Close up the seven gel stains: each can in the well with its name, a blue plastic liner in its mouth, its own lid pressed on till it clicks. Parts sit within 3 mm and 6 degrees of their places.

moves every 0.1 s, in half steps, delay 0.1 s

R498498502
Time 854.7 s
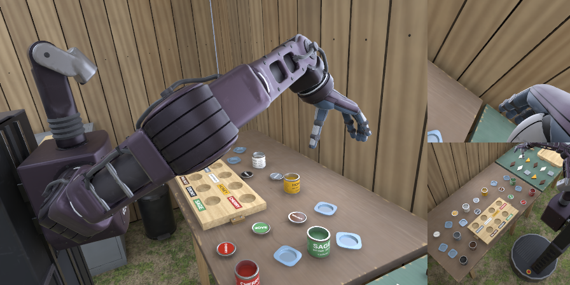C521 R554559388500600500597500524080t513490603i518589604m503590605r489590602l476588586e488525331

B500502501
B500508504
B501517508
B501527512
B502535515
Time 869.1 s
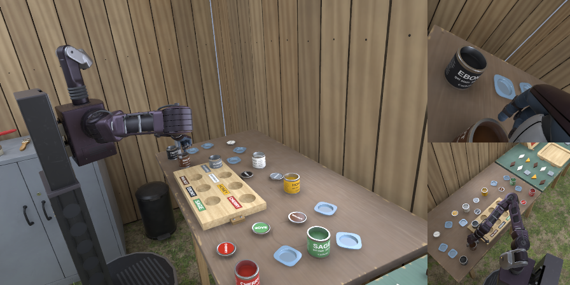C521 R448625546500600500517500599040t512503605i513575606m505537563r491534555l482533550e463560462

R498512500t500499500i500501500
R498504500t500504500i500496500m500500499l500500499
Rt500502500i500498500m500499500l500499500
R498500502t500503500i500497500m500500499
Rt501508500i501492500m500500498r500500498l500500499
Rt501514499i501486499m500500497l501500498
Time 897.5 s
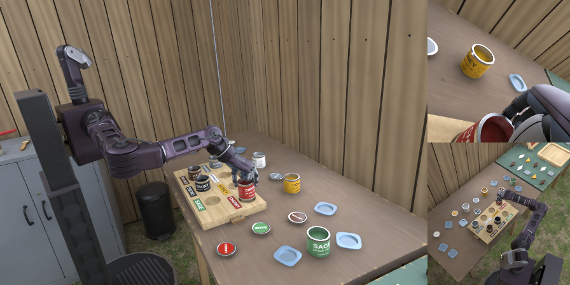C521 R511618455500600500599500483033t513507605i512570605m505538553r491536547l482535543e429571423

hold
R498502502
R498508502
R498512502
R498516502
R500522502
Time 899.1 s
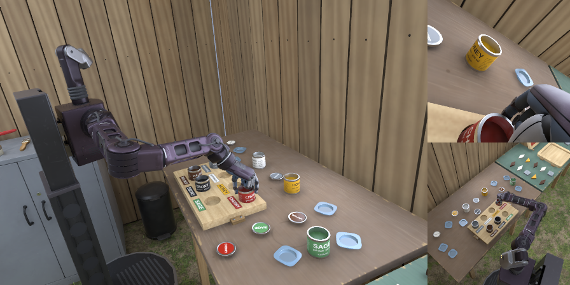C521 R510625455500600500599500483035t512507605i513570606m505538553r491536547l482535543e430570423

R498486502t500494500i500507500m500499502r500500501l500500501
R499472504t500497500i500504500m500499504r500498502l501498502
R501456504t500497500i500504500m500500505r500498505l500499504e498506500
R509450506m500500505r500499504l500499503
R528462512m500500505
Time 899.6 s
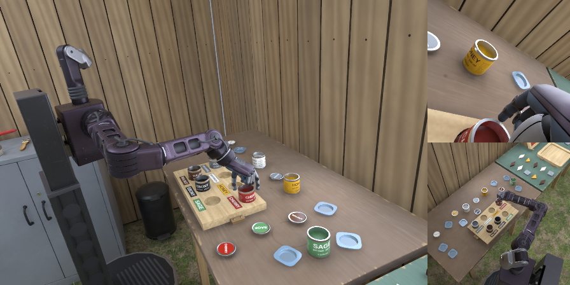C521 R511618455500600500599500483043t512501605i512577606m505537557r492534550l482533546e430571423

R551482519m500500504r500500502l500500501
R578494528m500500503l501500501
R597498534r500500502l501500501
R608498541r500500502l500500501
R606500540l500500501
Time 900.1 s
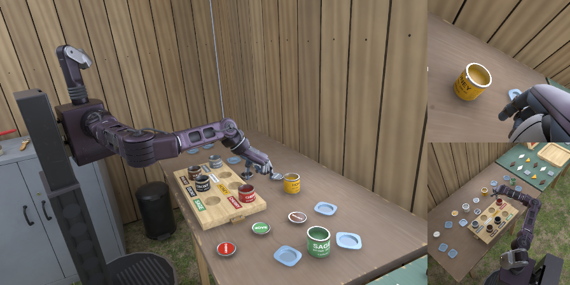C521 R528615461499600500599501483045t512500605i512578606m505537562r492534553l482533548e446565436

R601498537r500500502l500500501
R589500533l500500501
R568506526l500500501e556498593
R543512517
R521506506l501500501
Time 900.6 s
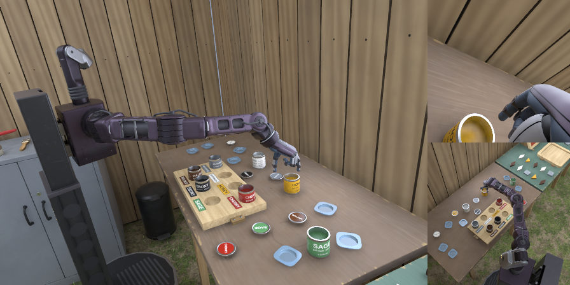C521 R550616469499600500599501483045t512500605i512578606m505537562r492534555l482533549e462563458

hold
hold
hold
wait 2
R496498501
hold
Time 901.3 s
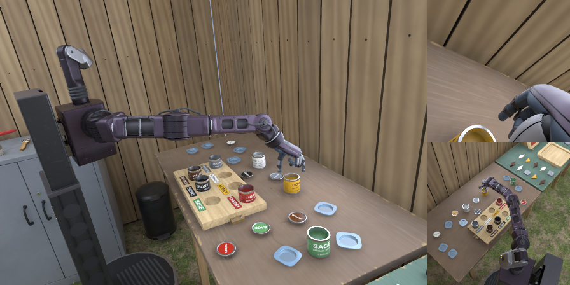C521 R551617469500600500599500483045t512500605i512578606m505537562r492534555l482533550e462563460

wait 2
R496512501
R496526501
R496538501
R498538502t500503500i500497500
R497532504
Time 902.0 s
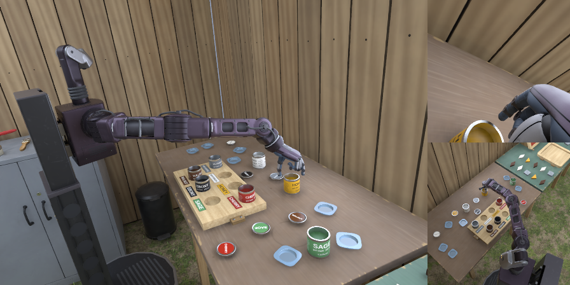C521 R551622469500600500599500483044t512500605i512578606m505537562r492534555l482533550e463566460

R498522502i500497500
R496512501t500502500i500497500
Rt500502500
hold
Rt500502500i500496500
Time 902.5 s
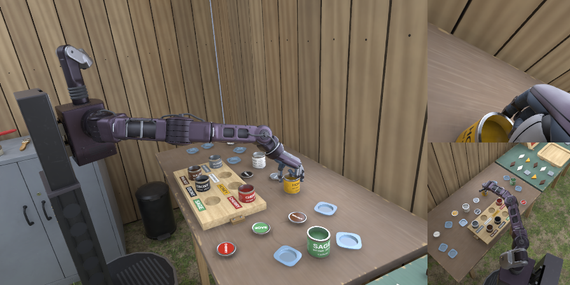C521 R551627469500600500599500483038t512504605i512574606m505537562r492534555l482533550e463568461

hold
Rt500502500
Rt500498500i500501500
Rt500504500i500495500m500500499r500500499
Rt501510499i501489499m500500497r500500497l500500498
R498496500t501514499i501485498
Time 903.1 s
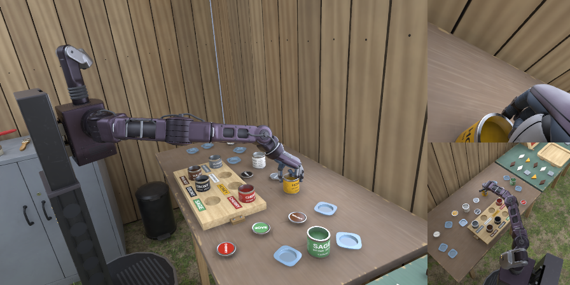C521 R551627469500600500599500483035t512506605i512570606m505537562r492534555l482533550e463568461

R496486501m500500497
R491470502500498500500t501517499i502484498m500500497r500500498l501500498
R474452505500492500500r500500498
R453444509500486500500t501517498i501485498m500500497r500500498l501500498
R424456513500478500500r500500498l500500498
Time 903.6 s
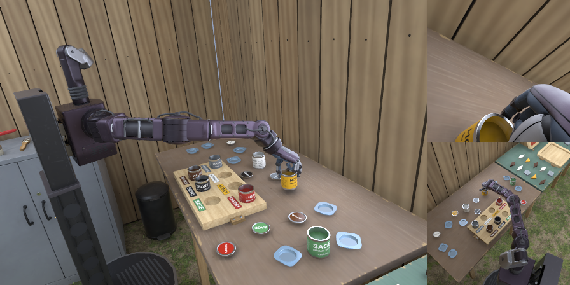C521 R547619470500600500599500488033t513507605i513568605m505537557r492534551l483533546e459564454

R403474517500472500500
R390490518500468500500m500500498r500500498l500500498
R388496520502466500500
R385498521502466502500
R387498522500466502500m500501498r500501499l500501499
